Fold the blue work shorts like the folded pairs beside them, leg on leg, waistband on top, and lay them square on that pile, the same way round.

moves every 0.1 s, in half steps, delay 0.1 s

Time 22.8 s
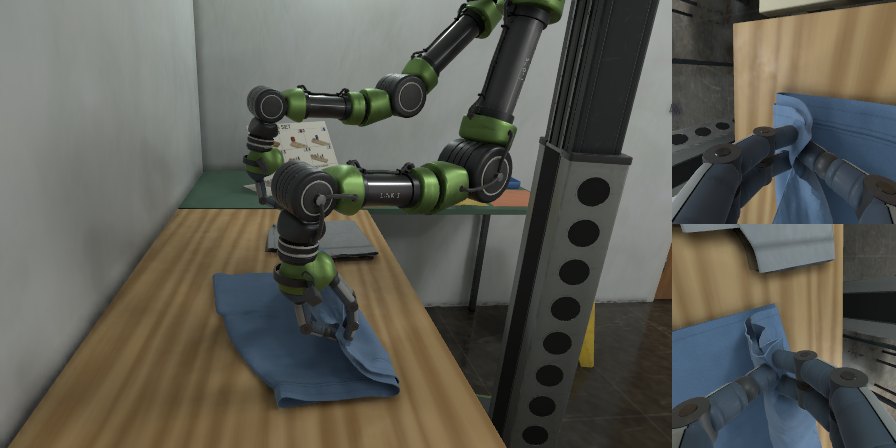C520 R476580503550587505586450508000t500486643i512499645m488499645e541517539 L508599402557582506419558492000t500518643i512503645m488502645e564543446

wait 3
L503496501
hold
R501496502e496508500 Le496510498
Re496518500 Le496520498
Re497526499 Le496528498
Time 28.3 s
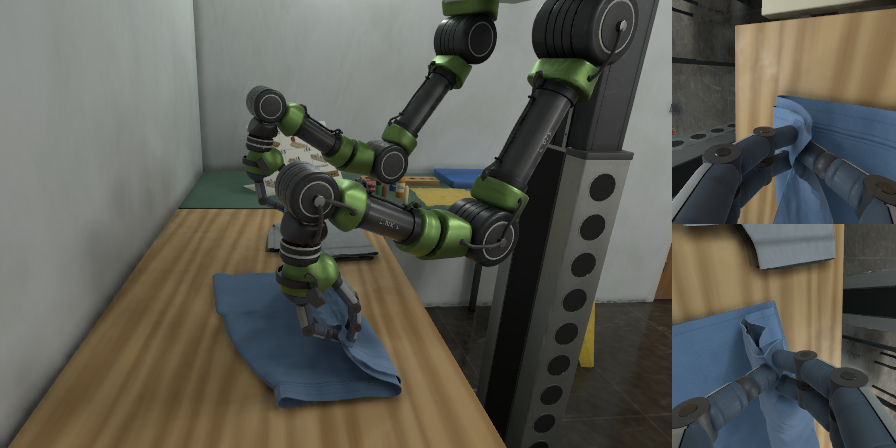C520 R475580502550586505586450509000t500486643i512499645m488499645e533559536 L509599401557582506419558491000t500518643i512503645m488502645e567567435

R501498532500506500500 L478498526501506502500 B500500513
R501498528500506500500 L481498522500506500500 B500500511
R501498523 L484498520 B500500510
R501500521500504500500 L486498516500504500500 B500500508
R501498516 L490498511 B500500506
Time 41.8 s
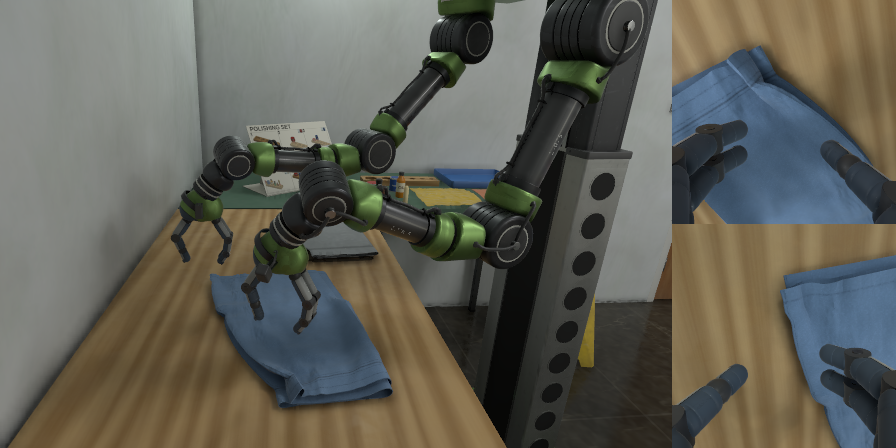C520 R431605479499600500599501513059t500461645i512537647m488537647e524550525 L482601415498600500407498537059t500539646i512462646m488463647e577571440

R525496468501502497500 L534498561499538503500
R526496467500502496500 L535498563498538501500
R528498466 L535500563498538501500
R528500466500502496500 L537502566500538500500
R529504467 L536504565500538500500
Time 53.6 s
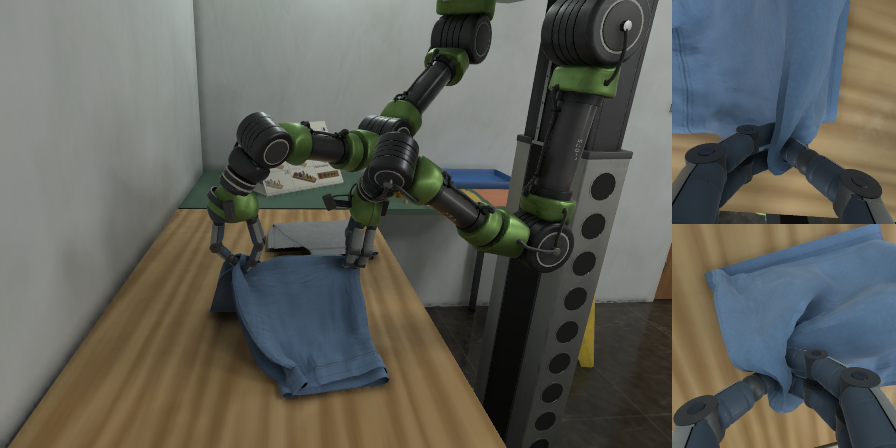C520 R460590440512599501599488503000t500491643i512507646m488504646e530540504 L511590451481598507480489597000t500505645i512490648m488488645e600577450

hold
hold
R501496502 L504496502
R501488502e496486498 L504488502e500490500
R501474502e496472498 L504476502e500478500
R501458502e497458499 L501460502e500462500
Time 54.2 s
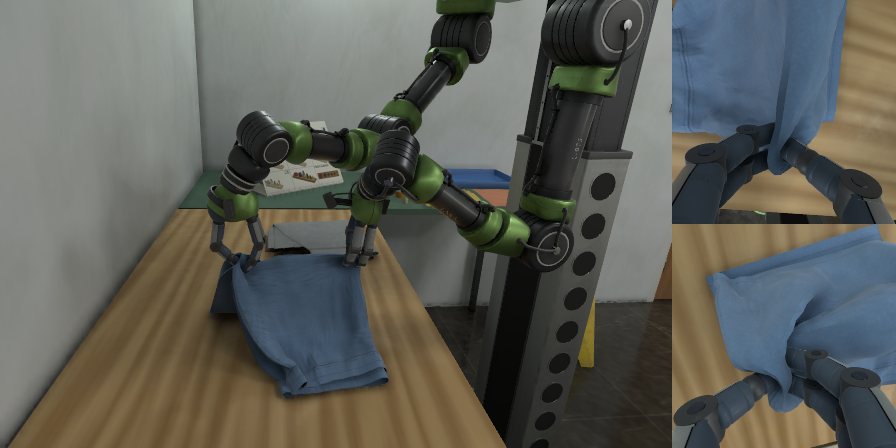C520 R460588440512599501599488503000t500491643i512507646m488504646e530538503 L511588451481598507480489597000t500505645i512490648m488488645e600575450

R502446503e497448499 L502448503e497452499
R502434503e496444498 L502436503e493448497
R502438503e496444498 L502438503e494448499
R502442503e496444498 L501440502e494450499
R501446502e496444498 L501446502e497450499
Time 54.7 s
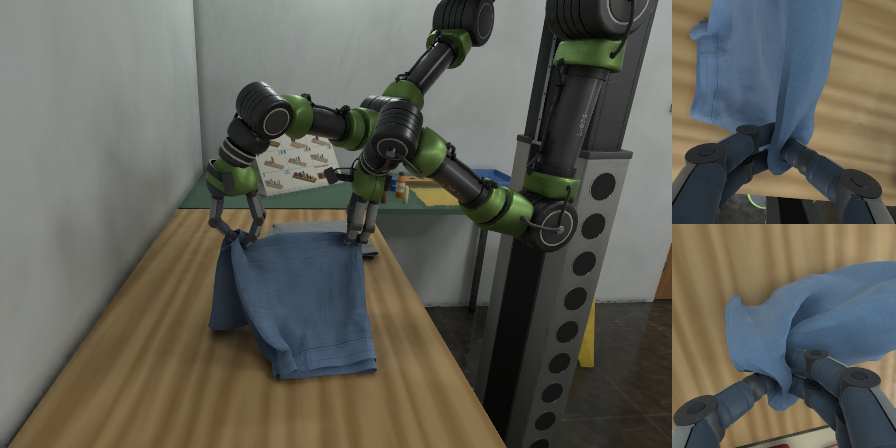C520 R460576440512599501599488503000t500491643i512507646m488504646e530526503 L511576451481598507480489597000t500505645i512490648m488488645e599564450

R501448502e496446498 L501448502e499450498
R502448503e497446499 L502450503e500450500
R502448503e497446499 L502448503e500450500
R500444504e497446499 L502446503e497450499
R500448504e496446498 L504448502e499450498
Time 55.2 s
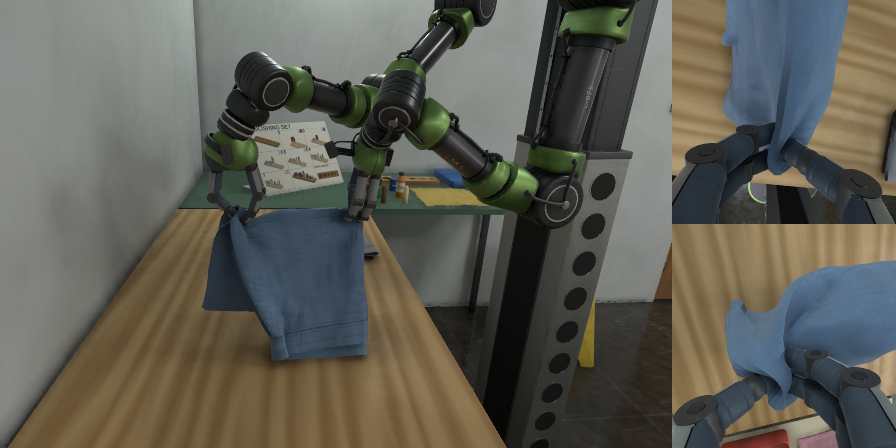C520 R460564440512599501599488503000t500491643i512507646m488504646e530515503 L511564451481598507480489597000t500504645i512490648m488487645e599552450

R502448503e496446498 L504448502e499450498
R501454502e497446499 L502454503e503450501
R501462502e499450498 L502464503e506452501
L502478503
R502490503
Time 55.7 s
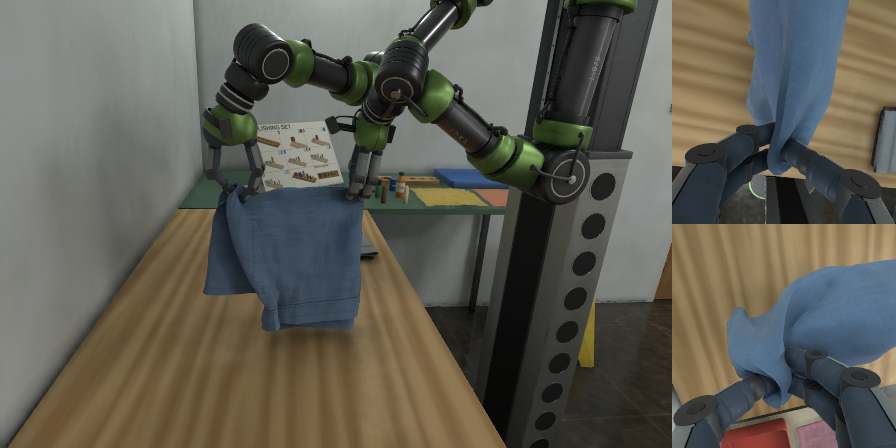C520 R460555440512599501599488503000t500491643i512507646m488504646e530504503 L511555451480598507480489597000t500505645i512490648m488488645e600542450

hold
hold
hold
hold
hold
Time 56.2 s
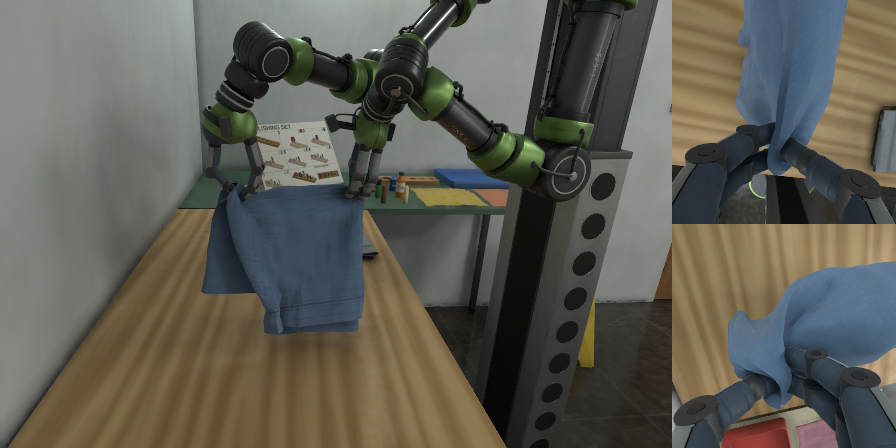C520 R460555440512599501599488503000t500491643i512507646m488504646e530505504 L511555451481598507480489597000t500504645i512490648m488488645e600542450

hold
hold
hold
hold
hold
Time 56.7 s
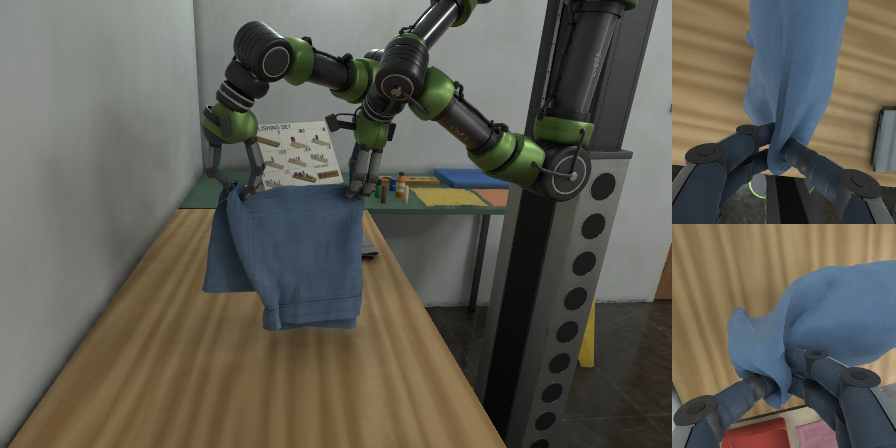C520 R460555440512599501599488503000t500491643i512507646m488504646e530505504 L511555451481598507480489597000t500504645i512490648m488488645e600542450

hold
hold
hold
hold
hold
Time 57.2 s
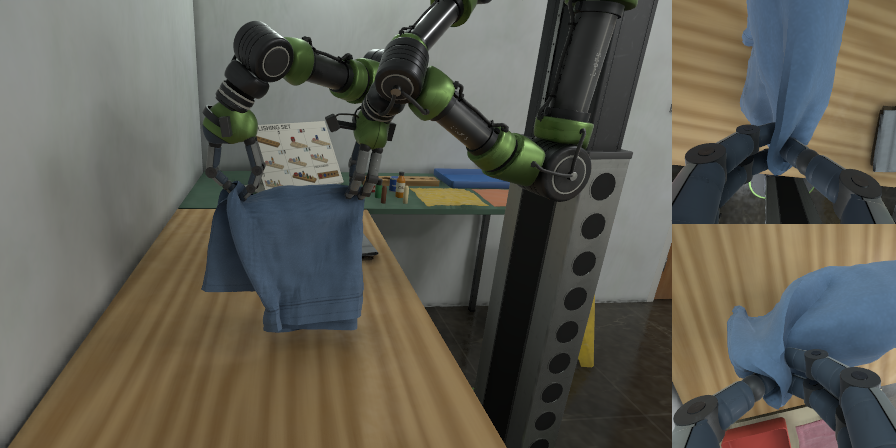C520 R460555440512599501599488503000t500491643i512507646m488504646e530505504 L511555451481598507480489597000t500504645i512490648m488488645e600542450

hold
hold
hold
hold
hold
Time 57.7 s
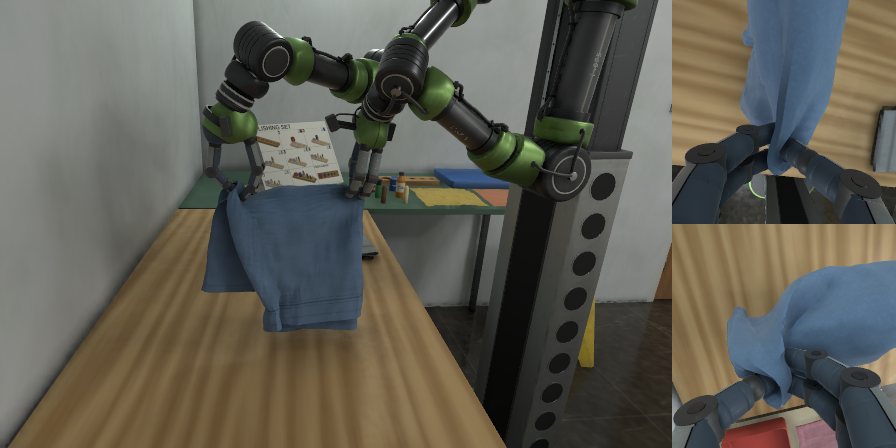C520 R460555440512599501599488503000t500491643i512507646m488504646e530505504 L511555451481598507480489597000t500504645i512490648m488488645e600542450

hold
hold
hold
hold
hold
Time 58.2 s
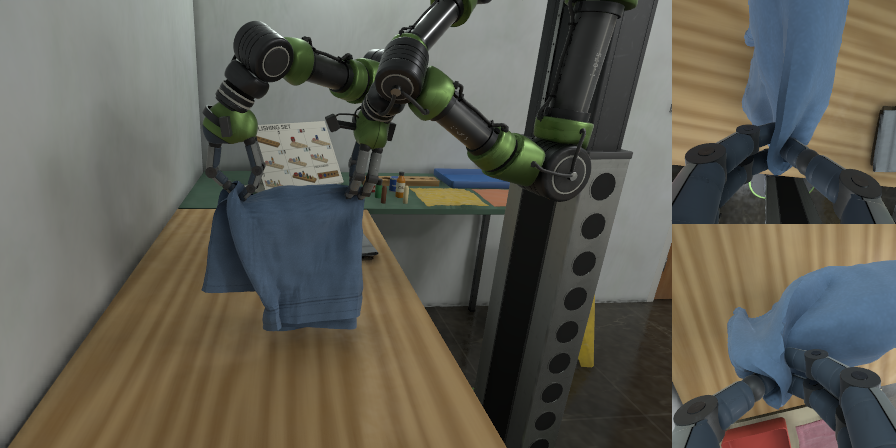C520 R460555440512599501599488503000t500491643i512507646m488504646e530505504 L511555451481598507480489597000t500504645i512490648m488488645e600542450

hold
hold
hold
hold
hold
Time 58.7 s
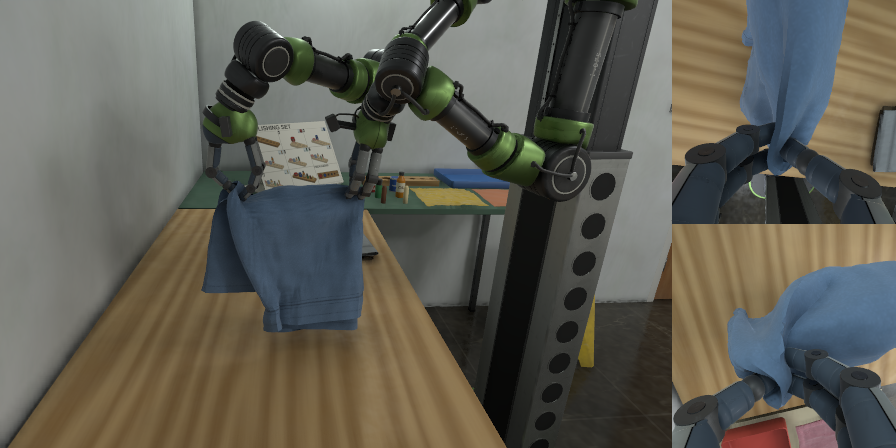C520 R460555440512599501599488503000t500491643i512507646m488504646e530505504 L511555451481598507480489597000t500504645i512490648m488488645e600542450

B498497500
B494490500
B489480500
B484470500
L506494513498500501500 B479461500
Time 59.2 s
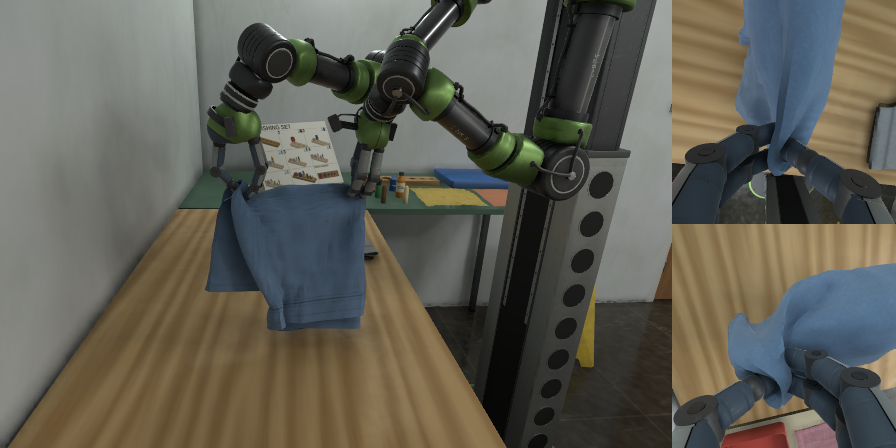C520 R462555447512599502599488503000t500491643i512507646m488504646e532505513 L513555458481598507480489597000t500504645i512490648m488488645e602542459

L505496511 B475454500
B472449500
B470445500
B469443500
B469444500
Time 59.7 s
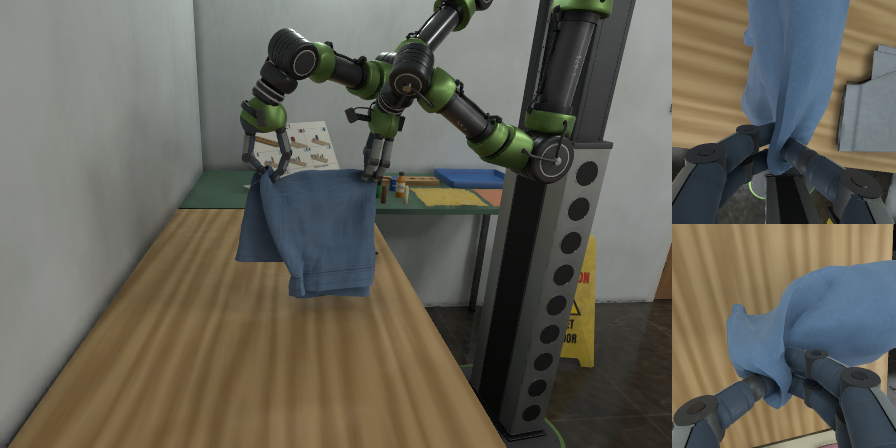C520 R471555480512599501599488503000t500491643i512507646m488504646e540505544 L522555491480598507480489597000t500504645i512490648m488488645e611542490

B470446500
B472449500
B476454500
B479462500
B483470500
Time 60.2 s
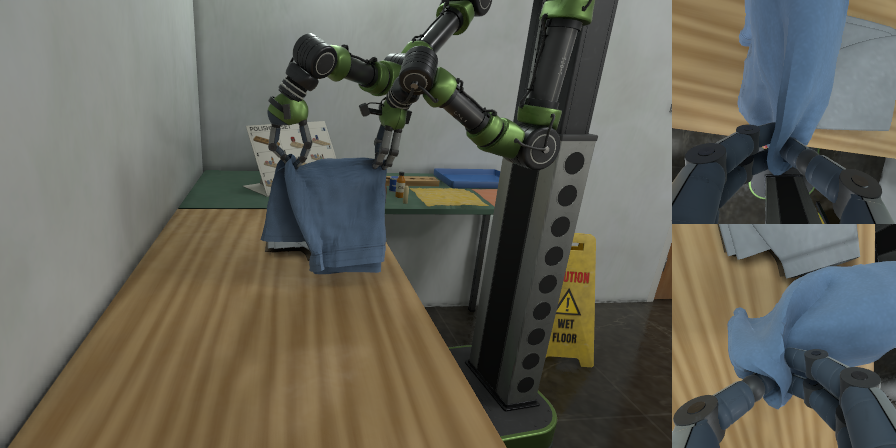C520 R479555510512599501599488503000t500491643i512507646m488504646e548504573 L530555521480598506480490597000t500504645i512490648m488488645e618542519

B488479500
B495489500
hold
hold
hold
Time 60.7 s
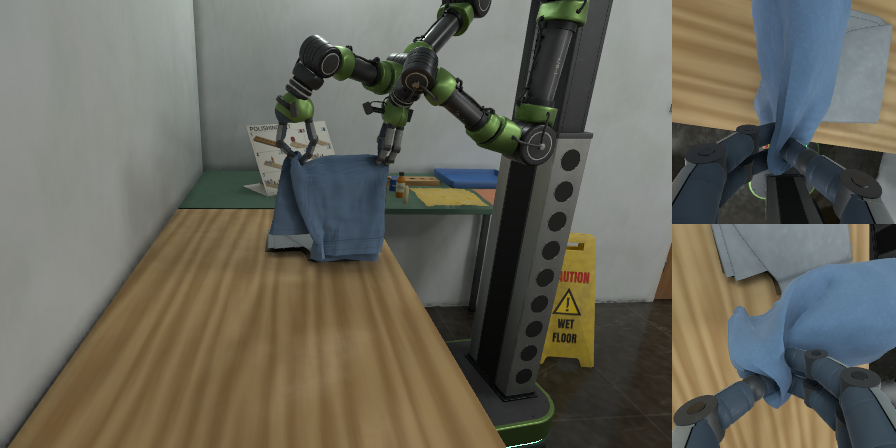C520 R480555516512599501599488503000t500491643i512507646m488504646e550504579 L531555526480598507480489597000t500504645i512490648m488488645e620542526

hold
hold
hold
hold
hold
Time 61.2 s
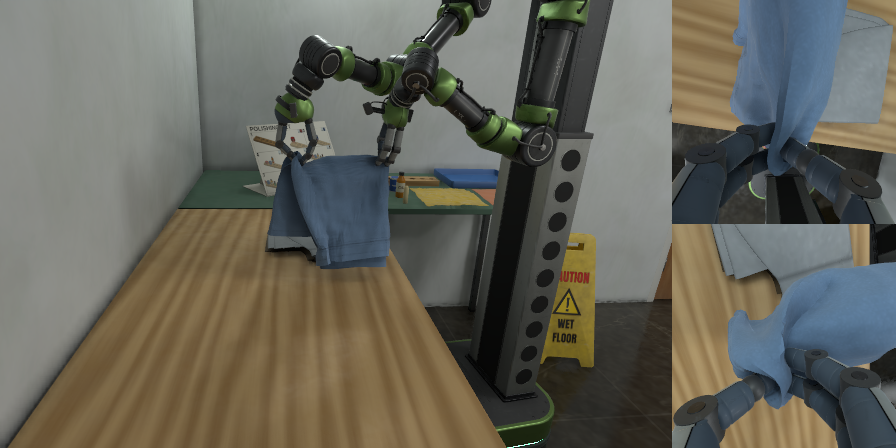C520 R481555516512599501599488503000t500491643i512507646m488504646e550505579 L531555527480598507480489597000t500504645i512490648m488488645e620542526

hold
hold
hold
hold
R503498505 L503498505
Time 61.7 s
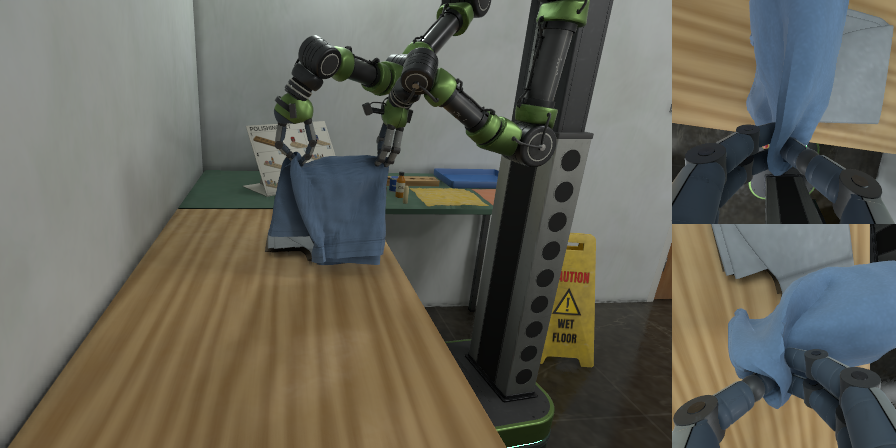C520 R480555516512599501599488503000t500491643i512507646m488504646e550505579 L531555526480598507480489597000t500504645i512490648m488488645e620542526

hold
hold
hold
hold
hold
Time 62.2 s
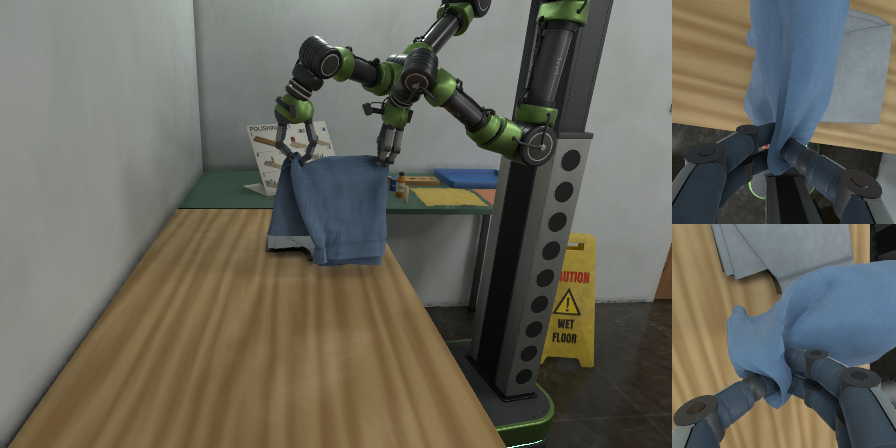C520 R480555516512599501599488503000t500491643i512507646m488504646e550505579 L531555526480598507480489597000t500504645i512490648m488488645e620542526

hold
R502496503
hold
hold
hold
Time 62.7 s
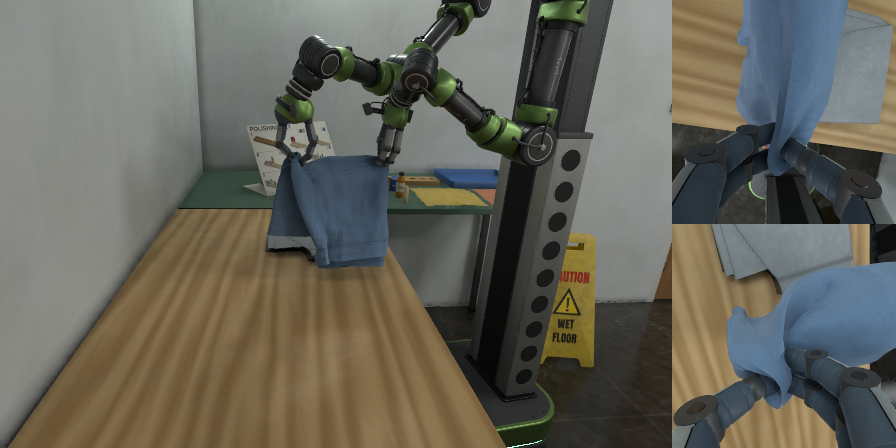C520 R480555516512599501599488503000t500491643i512507646m488504646e550505579 L531555526480598507480489597000t500504645i512490648m488488645e620542526

hold
hold
hold
hold
hold
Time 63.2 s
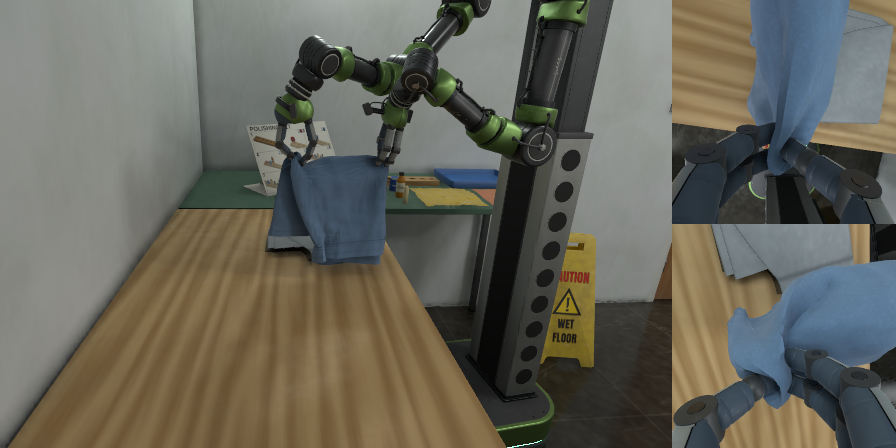C520 R480555516512599501599488503000t500491643i512507646m488504646e550505579 L531555526480598507480489597000t500504645i512490648m488488645e620542526

hold
hold
hold
hold
hold
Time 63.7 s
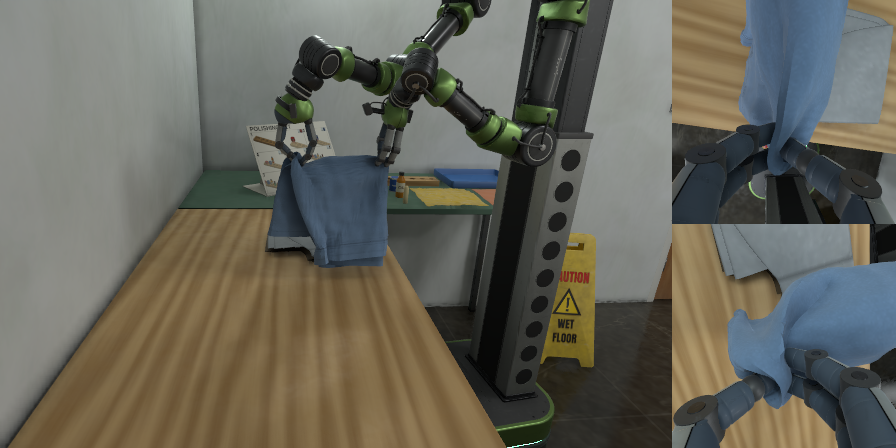C520 R480555516512599501599488503000t500491643i512507646m488504646e550505579 L531555526480598507480489597000t500504645i512490648m488488645e620542526

hold
hold
hold
hold
hold
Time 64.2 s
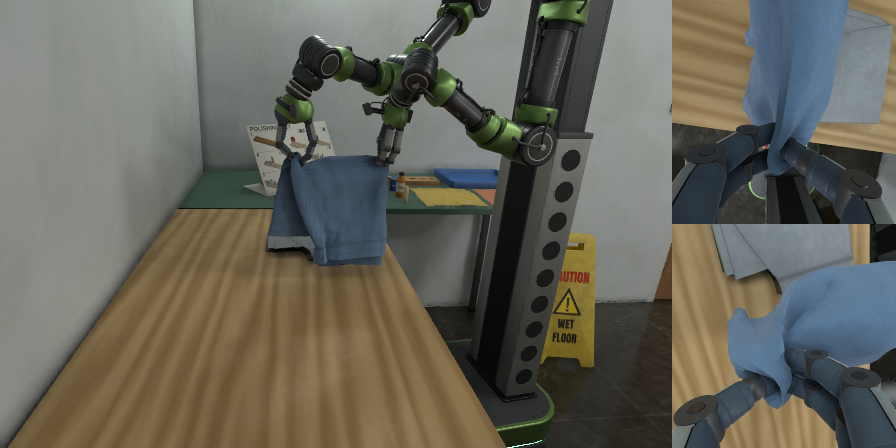C520 R480555516512599501599488503000t500491643i512507646m488504646e550505579 L531555526480598507480489597000t500504645i512490648m488488645e620542526

hold
hold
hold
hold
hold
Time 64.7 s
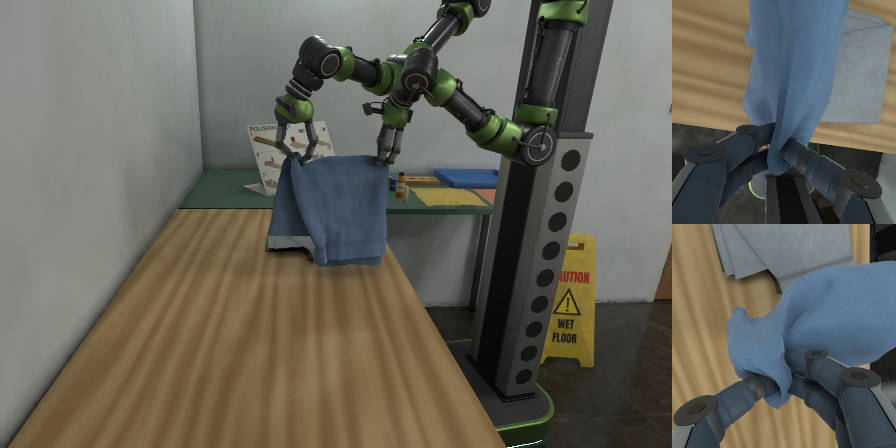C520 R480555516512599501599488503000t500491643i512507646m488504646e550505579 L531555526480598507480489597000t500504645i512490648m488488645e620542526

hold
hold
hold
hold
hold
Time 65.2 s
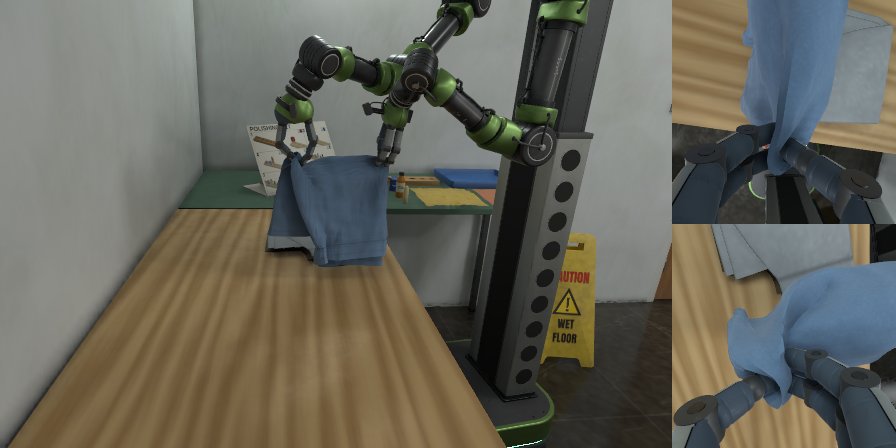C520 R480555516512599501599488503000t500491643i512507646m488504646e550505579 L531555526480598507480489597000t500504645i512490648m488488645e620542526

R505502508 L505502508
R509506514 L509508514
R511510517500502500500 L511512517
R510510520 L511512517498498501500
R510510520 L510514520
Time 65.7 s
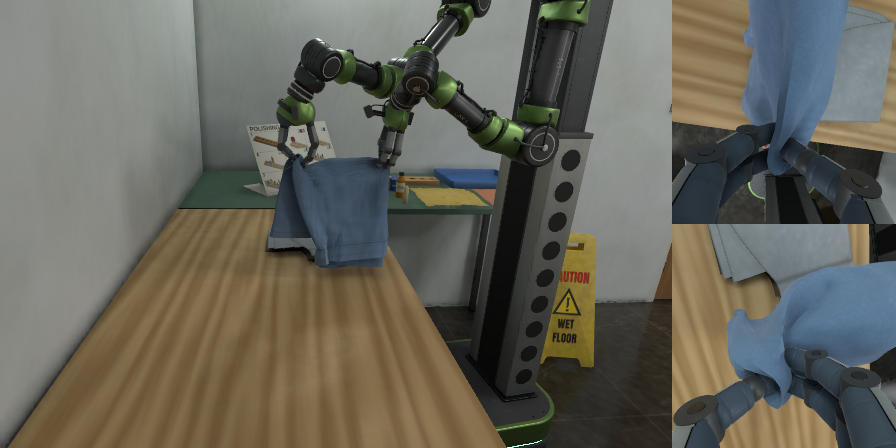C520 R482557518512599501599488503000t500491643i512507646m488504646e551507581 L532557528480598506480489597000t500504645i512490648m488488645e623542526

R508514521498502501500 L510516520
R507514519 L509516518
R507516522 L507516519
R505516523 L507518522499498498500
R503516524497502499500 L505520523497498499500
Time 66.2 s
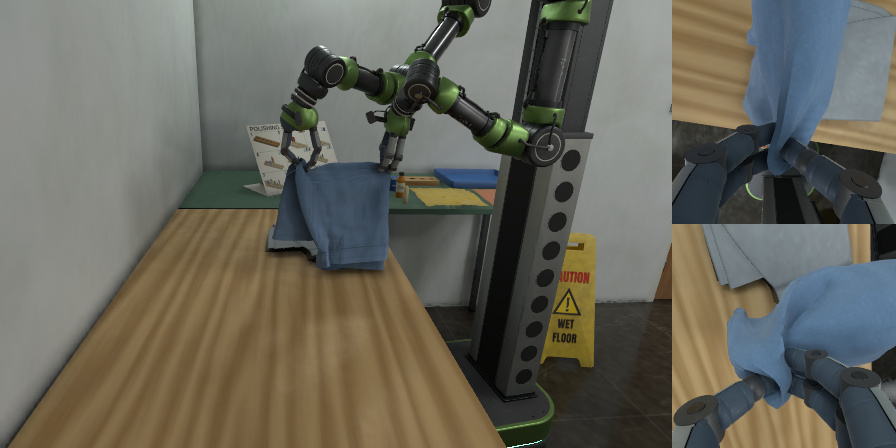C520 R483561522512599500599488502000t500491643i512507646m488504646e554512585 L534562532480598506479490597000t500504645i512490648m488487645e627542527

R502518522 L502522522
R501520523 L501524523
R499526524497502499500 L499526524
R497528525 L499530524
R495528527 L497530525498500501500
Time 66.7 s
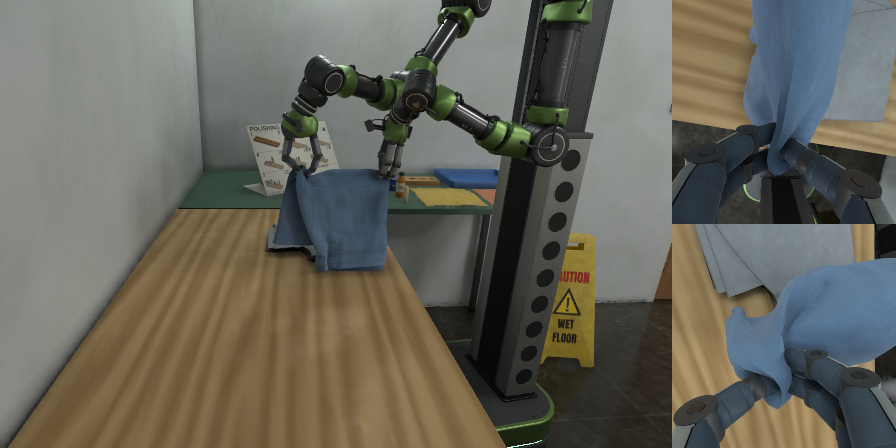C520 R483567527513599498599487500000t500491643i512507646m488504646e555516589 L533568537480598504478491597000t500504645i512490648m488488645e630542528

R495528529497500499500 L495532527
R493530530496502500500 L495532529497500499500
R494532532496502500500 L494534532
R495534536496502500500 L494534535
R491534539496502500500 L493534538498500501500
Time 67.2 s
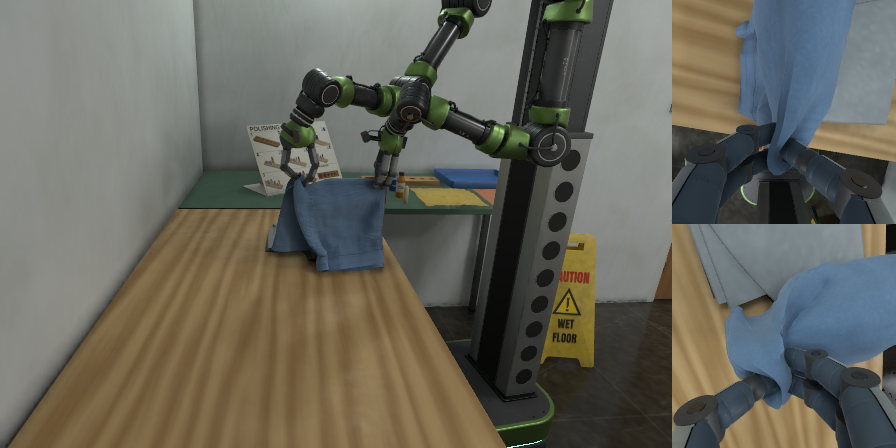C520 R481574533513599495599487500000t500491643i512507646m488504646e556520594 L532576543481598503478493597000t500504645i512490648m488488645e630542528

R491534541494502499500 L491534539
R490536544494502499500 L492536540498500501500
R488536548494502499500 L489536542498500501500
R488536548494502499500 L488536545497498502500
R486536549492502498500 L488534545
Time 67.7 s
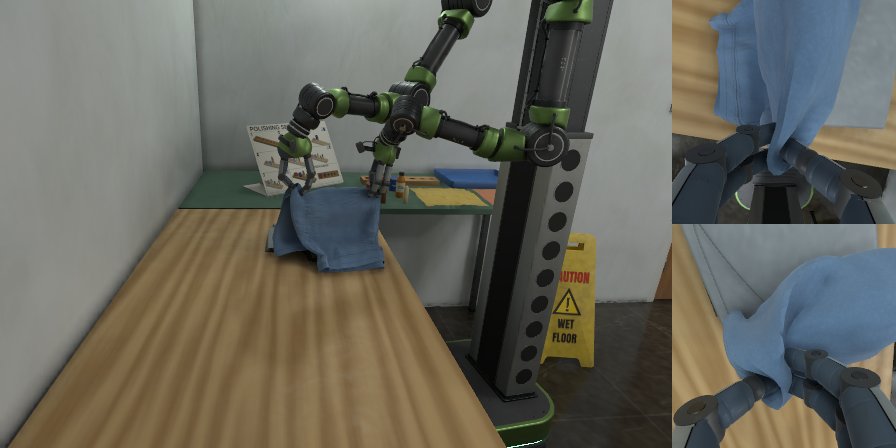C520 R478583543514599491599486499000t500491643i512507646m488504646e557524601 L529584552480598501478495597000t500504645i512490648m488488645e629542527

R486536549 L488534545498498501500
R486536549493500500500 L488534545498500501500
R486534549494500499500 L488534545497500502500
R488534548494502499500 L489532542
R488532545494502499500 L489532542
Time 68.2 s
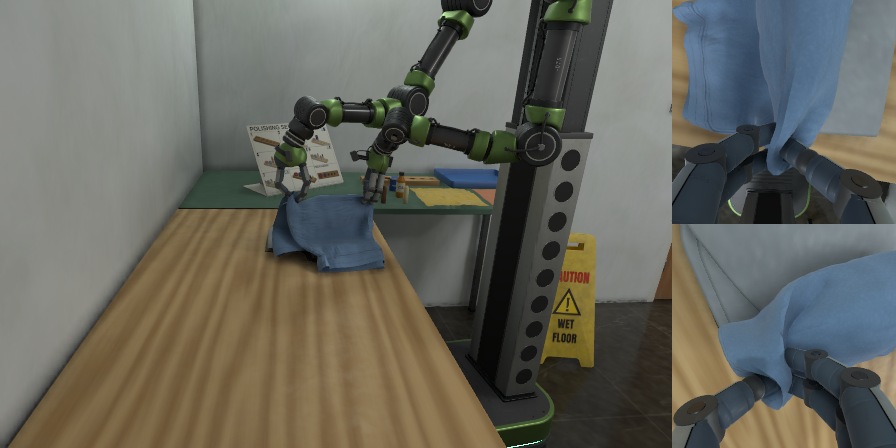C520 R475591554515598486599484499000t500491643i512507646m488504646e557527607 L526592562479598498477497597000t500504645i512490648m488488645e626542528

R489532542493502500500 L490530540498500501500
R489532542493502500500 L490530540
R488530541 L490528537498500501500
R490528540496502500500 L492528536498500501500
R490526537496502500500 L491526534498500501500
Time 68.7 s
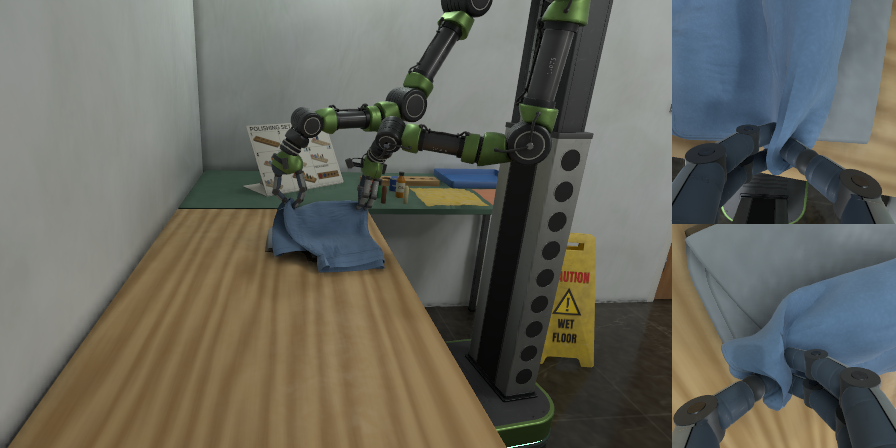C520 R472599563516597481599484498000t500491643i512507646m488504646e557528612 L523599571479598497477498597000t500504645i512490648m488488645e621542529

R492524536496502500500 L491524534498500501500
R491522534496502500500 L491522531498500501500
R491522531496500500500 L493520530498500501500
R491522531496500500500 L492520529498500501500
R492520529496500500500 L494520528
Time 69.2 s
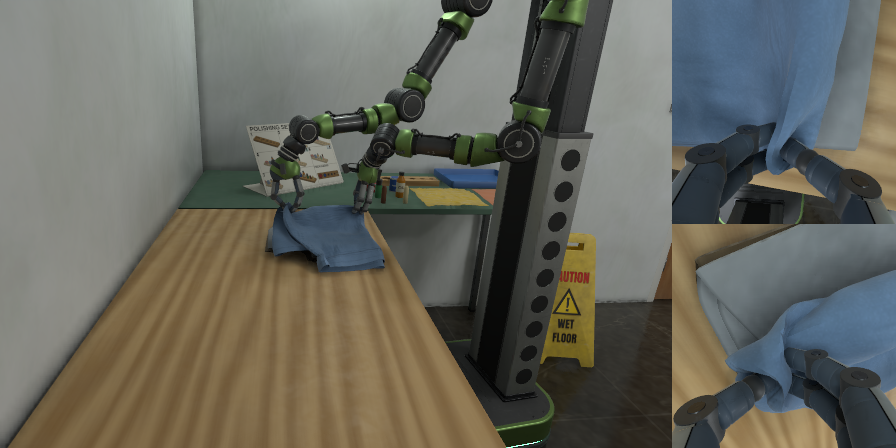C520 R470604570516596478599483498000t500491643i512507646m488504646e556528616 L521605578479598495477500597000t500504645i512490648m488488645e616541532

R492520529497502499500 L493518526498500501500
R493518526497502499500 L494516525
R493516526497502499500 L496516524498500501500
R494514525496502500500 L495514522
R494514525 L495514522498500501500
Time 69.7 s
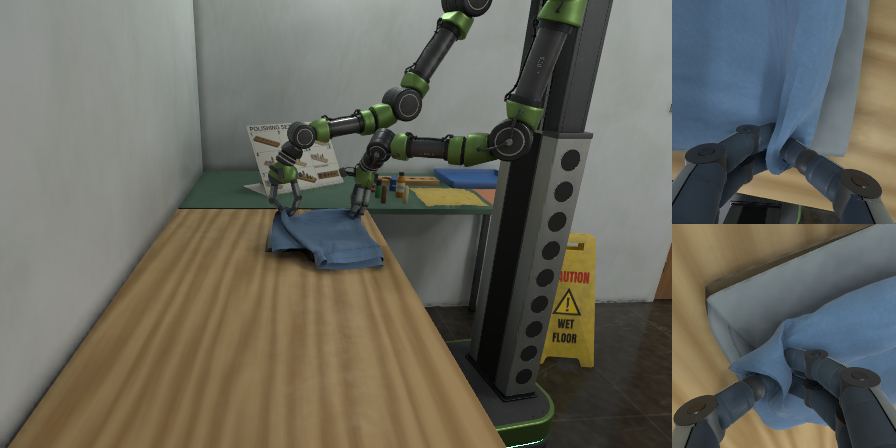C520 R468609576516595475598482497000t500491643i512507646m488504646e554528618 L519609584478597494477501597000t500504645i512490648m488488645e612541534

R494514525497500499500 L494514520
R493514523497500499500 L495512522
R494512520 L494510520
R497506514 L499508513
R500502507
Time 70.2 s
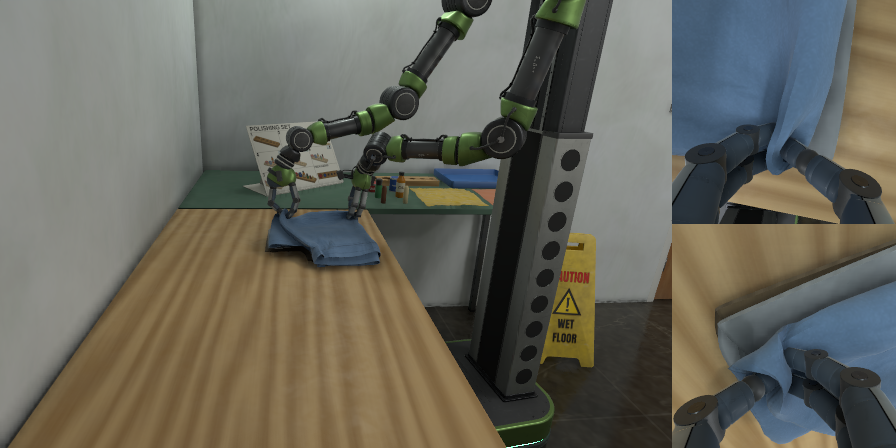C520 R466612581517595473598482497000t500491643i512507646m488504646e552527620 L517612588478597493477502597000t500504645i512490648m488488645e609540536

hold
hold
hold
R500500504 L500500504498500501500
R500502507 L498502508497500499500
R499504513 L499502513
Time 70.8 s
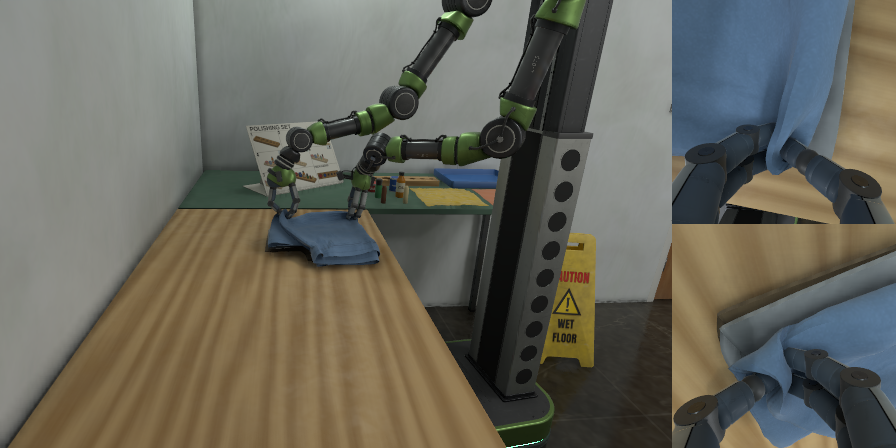C520 R466613582517595473598482497000t500491643i512507646m488504646e552527620 L517612589478597492477502597000t500504645i512490648m488488645e608540537

R498504515 L498504515497500499500
R497506518 L498506515497500499500
R498506520 L497506518497500499500
R498506520 L498504520496500498500
R497506521 L498506520
